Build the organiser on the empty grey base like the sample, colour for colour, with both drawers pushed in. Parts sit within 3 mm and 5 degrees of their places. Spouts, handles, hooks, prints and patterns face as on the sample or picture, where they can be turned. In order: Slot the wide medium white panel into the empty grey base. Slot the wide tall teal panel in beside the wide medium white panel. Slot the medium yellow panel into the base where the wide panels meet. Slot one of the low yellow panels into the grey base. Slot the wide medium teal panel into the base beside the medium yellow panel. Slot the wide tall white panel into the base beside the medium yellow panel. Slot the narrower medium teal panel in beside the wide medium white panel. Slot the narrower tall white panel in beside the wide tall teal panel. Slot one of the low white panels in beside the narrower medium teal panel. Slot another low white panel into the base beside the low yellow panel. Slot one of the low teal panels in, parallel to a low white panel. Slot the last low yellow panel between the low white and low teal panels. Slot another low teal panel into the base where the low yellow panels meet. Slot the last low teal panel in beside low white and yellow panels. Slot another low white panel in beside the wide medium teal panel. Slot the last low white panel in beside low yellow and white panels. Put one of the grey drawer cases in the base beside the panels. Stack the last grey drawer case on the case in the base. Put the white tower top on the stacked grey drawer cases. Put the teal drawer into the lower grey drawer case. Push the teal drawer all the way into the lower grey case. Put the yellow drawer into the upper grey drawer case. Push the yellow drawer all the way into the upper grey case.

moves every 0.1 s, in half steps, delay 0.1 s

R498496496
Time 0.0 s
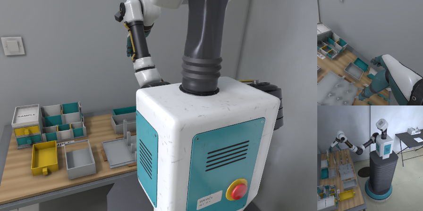C526 R479567490500600500456500590096t515488623i521606624m504606625r487607622l472604602e503582424

R498490496
R500476496e502480500
R500460496e504462498
R500442496502500500500e504446496
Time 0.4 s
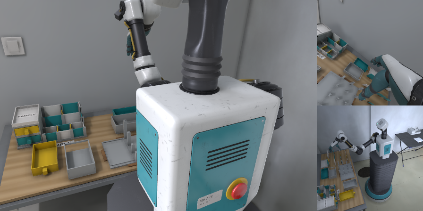C526 R479565490500600500456500590096t515488623i521606624m504606625r487607622l472604602e503580425

R498440496e504442498
R498446496e504448498
R498452498e504452498
R498458498e504456498
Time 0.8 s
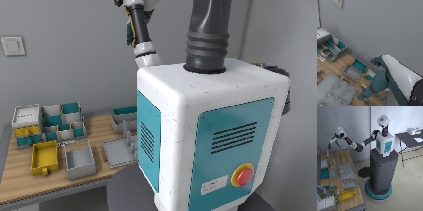C526 R479554489500600500456500590096t515488623i521606624m504606625r487607622l472604602e504569424

R498458498e504458498
R498460498e504460498
R498466498500500500500e504464496
R498478498e502474496
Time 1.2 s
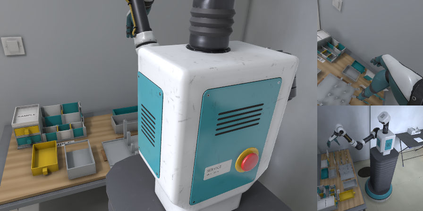C526 R479546490500600500456500590096t515488623i521606624m504606625r487607622l472604602e504561424

hold
hold
hold
R500494496
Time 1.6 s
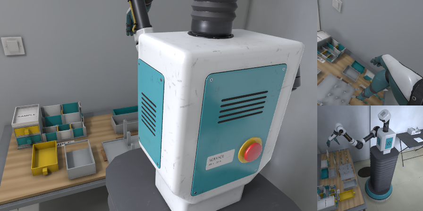C526 R479545490500600500456500590096t515488623i521606624m504606625r487607622l472604602e505558423

hold
hold
Rr500498500
Ri501500500m501500500r500475500l501490505
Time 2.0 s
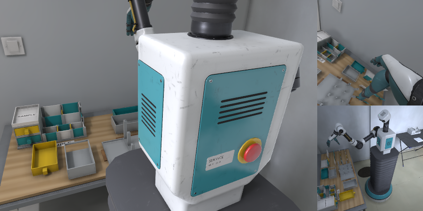C526 R479545490500600500456500590096t515488623i521606624m504606625r487607622l472604602e505558423

Ri502500500m502500500r501445484l504460505
Ri502500500r502441459l507438483
Rr502462446l506448457
R498496496r501487462l503476456
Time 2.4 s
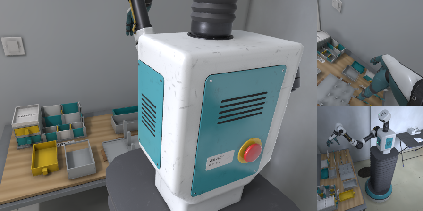C526 R479545490500600500456500590096t515488623i523605624m506606625r489545594l477550598e505558423

Rr501499484l500498473
Rl500501491
R502498496500502500500t500506501i500491501m500493500r500500499l501501496
R512506499500506498500t500512501i500485501m500488500r500500499
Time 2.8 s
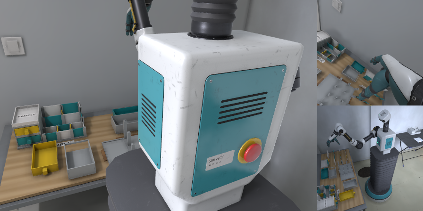C526 R479545490500600500456500590096t515488623i523605624m506606625r490540567l478539561e505558423

R528518502500514496500t500513501i501486501m500488500l500500499
R548540506498522494500t500513500i501489500m500488500
R564560509499528492500t500512500i500489500m500488500
R572574509499532492500t500513500i500490500m500488500
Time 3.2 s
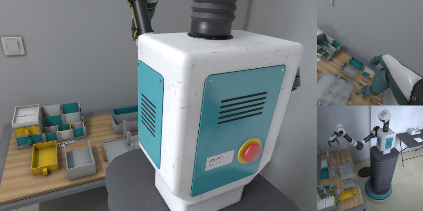C526 R485550491502600499466501594070t515504624i524587626m506590625r490540566l478539560e506562423

R573580509499536490500t500513500i500489500m501488500
R575584510499536490500t500511500i500488500m501488500
R573584511499536490500t500510500i500488500m500488500
R573582511501534490500t500509500i500488500m500488500
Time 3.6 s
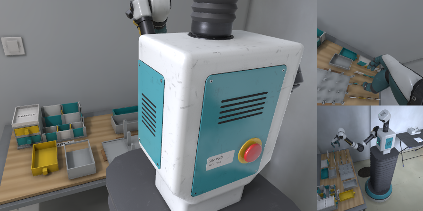C526 R500567493508600497488504599040t515519624i524573626m507575625r490540566l478539560e512574421

R573584511499536490500t500509500i500494500m500489500
R573584509499536490500t500508500i500495500m500495500
R573584509499536490500t500504500m500497500
R573584511501534490500t500500499
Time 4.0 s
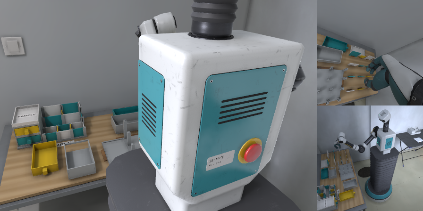C526 R515583496513599494512505599020t515529625i524564626m506564626r490540566l478539560e520586419

R575584512501534490500t500505499i499496499m500496499r500500499l501500499
R573584511499534490500t500502500i500500499m500499500r500501500l501500500
R573584511499536490500r500501500
R571584511499536490500i500502500r500500501
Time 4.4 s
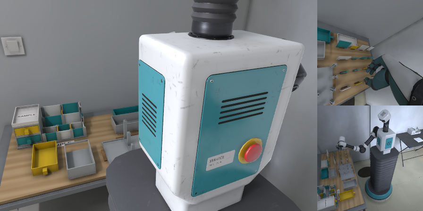C526 R530600499517598490535504594014t515532624i523561625m506561625r490540566l479539559e530595417

R571586511499536490500
R568584509501532490500
R560576508501528492500
R542558505500522494500
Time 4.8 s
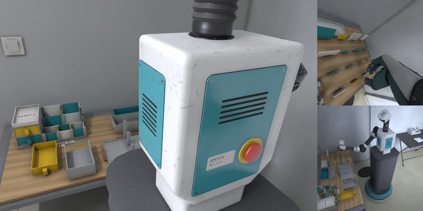C526 R543617501521597485556501583016t515531624i523563625m506562625r490540567l479539560e539599416

R526540502500516496500r500500499
R510518499
hold
R500496498
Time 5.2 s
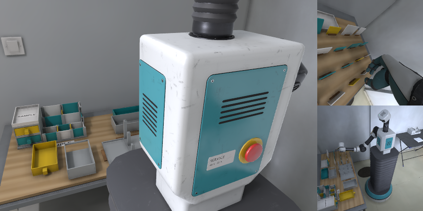C526 R548625502521596483563500578016t515531624i523563625m506562625r490540566l479539560e543600416

hold
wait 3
R496492496
hold
R498492496
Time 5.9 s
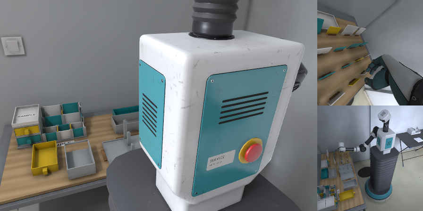C526 R548625502521596483563500578016t515531624i523563625m506562625r490540566l479539560e543600416

hold
hold
hold
B500499501
B499495506
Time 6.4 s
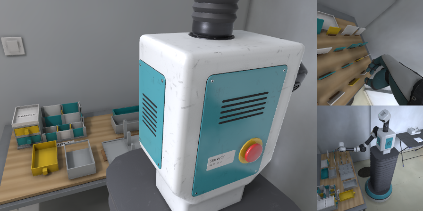C526 R548624502521596483563500578016t515531624i523563625m506562625r490540566l479539560e543600416

B497488513
B496481522
R504498498 B495474530
B494468537
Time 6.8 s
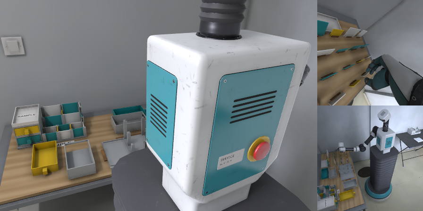C526 R546624504522596484559500580016t515531624i523563625m506562625r490540566l479539560e545600418

B493462543
B493458548
B493455552
B492452555
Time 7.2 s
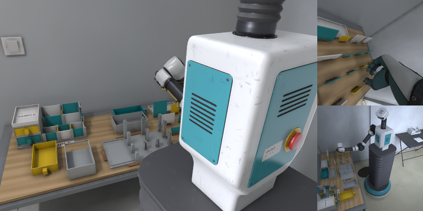C526 R541625511524596487549500587016t515531624i523563625m506562625r490540566l479539560e550600425

B492451556
B492451556
B492452555
B492453554
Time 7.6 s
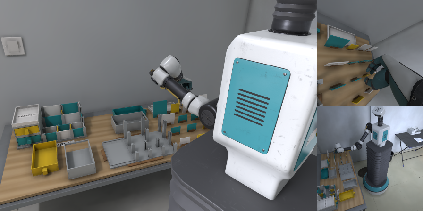C526 R534625519526596491534500594016t515531624i523563625m506562625r490540566l479539560e556600435

B492457550
B493461545
B494466539
B495471533
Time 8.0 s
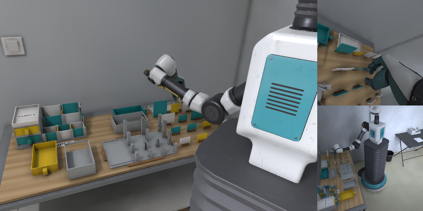C526 R526625524527596494520500598016t515531624i523563625m506562625r490540566l479539560e559600445

B496478525
B497485517
B498493509
B498497505
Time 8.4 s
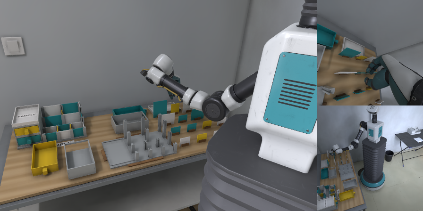C526 R522625527527596496514500599016t515531624i523563625m506562625r490540566l479539560e561600450

B495496507
B491490515
B486485523
B482480531
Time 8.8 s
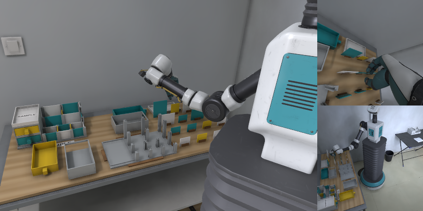C526 R520624524528596497511500599016t515531624i523563625m506562625r490540566l479539560e562600450

B478475537
B475471543
B472468547
B470466552
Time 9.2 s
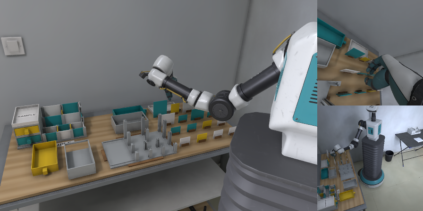C526 R518625522527596500500500600016t515531624i523563625m506562625r490540566l479539560e567600452

B469465554
B468464555
B469464554
B469464554
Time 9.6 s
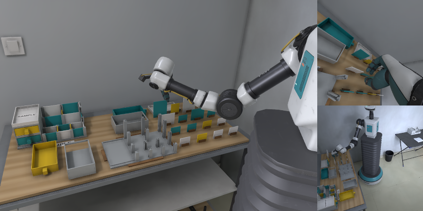C526 R515625516527596504484500599016t515531624i523563625m506562625r490540566l479539560e574600455

B470465553
B472468549
B474471544
B477475538
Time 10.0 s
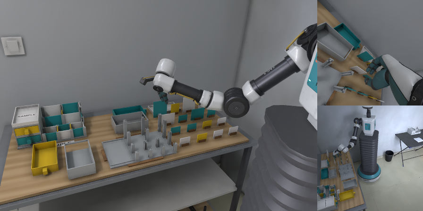C526 R513625511526596508469500595016t515531624i523563625m506562625r490540566l479539560e580600459

B481479532
B485483526
B489488518
B494493511
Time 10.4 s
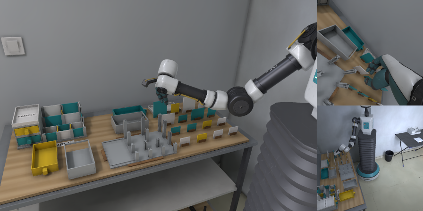C526 R512624507525596511461500592016t515531624i523563625m506562625r490540566l479539560e584600462

hold
hold
hold
hold
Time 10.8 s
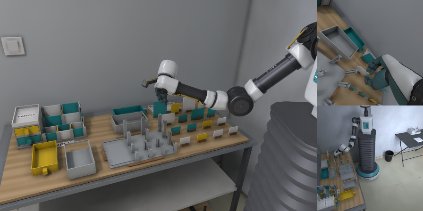C526 R511625507525596511460500592016t515531624i523563625m506562625r490540566l479539560e585600462

hold
hold
hold
hold
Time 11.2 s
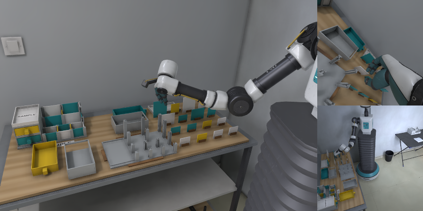C526 R512625507525596511460500592016t515531624i523563625m506562625r490540566l479539560e585600463

hold
R506500506
R509508519
R516528533
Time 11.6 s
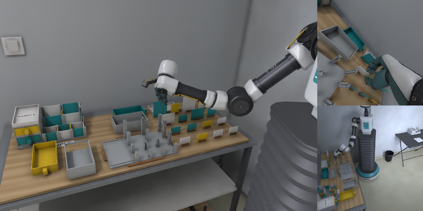C526 R512625508525596511460500592016t515531624i523563625m506562625r490540566l479539560e585600463

R517550543
R520568558
R519572566
R521572568
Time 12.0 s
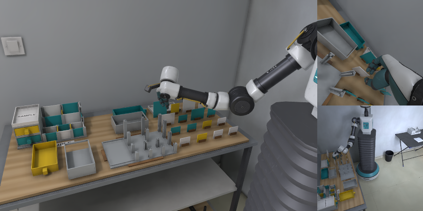C526 R515635517525596511460500592016t515531624i523563625m506562625r490540566l479539560e589602469

R517564561
R515550545500500500500
R508536527
R503516510
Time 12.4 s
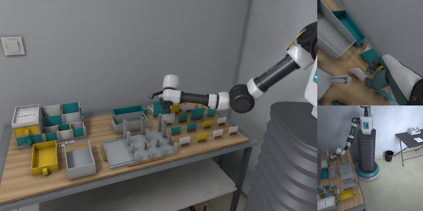C526 R518648528526596511460501592016t515531624i523563625m506562625r490540566l479539560e592603476

hold
R502496498
hold
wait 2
R502508498
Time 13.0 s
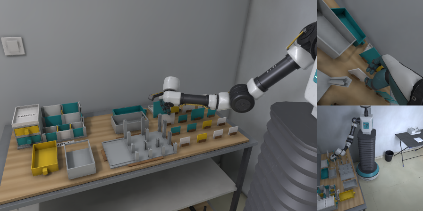C526 R518650529525596511460500592016t515531624i523563625m506562625r490540566l479539560e592603476

R502522498t500505500i500496500m500495500
R502528498
R502522498t500505500i500496500m500494500
R502510498500500502500t500504500i500496500m500494500
